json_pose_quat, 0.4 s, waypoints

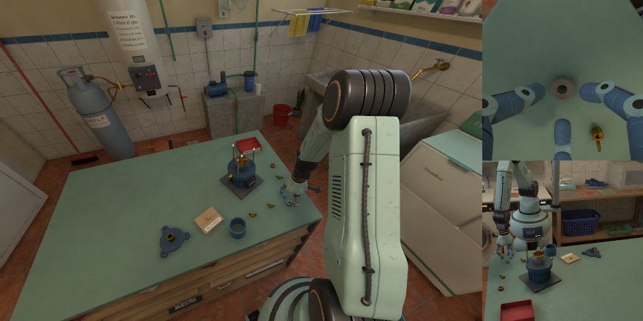R 385 -192 868, 0 0 -100, -27 96 0, 39, tips 0 -28 147, 24 14 147, -24 14 146. Base. Camera 43 182 1573, 66 -25 -71, -35 -94 0
{"arm": {"position": [0.385, -0.192, 0.868], "rotation": [0.001, 0.136, -0.991, -0.002], "gripper": 0.039, "thumb": [0.000, -0.028, 0.147], "index": [0.024, 0.014, 0.147], "middle": [-0.024, 0.014, 0.146]}, "base": [0.000, 0.000, 0.000]}

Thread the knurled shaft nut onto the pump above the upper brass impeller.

{"arm": {"position": [0.385, -0.192, 0.836], "thumb": [0.000, -0.029, 0.147]}}
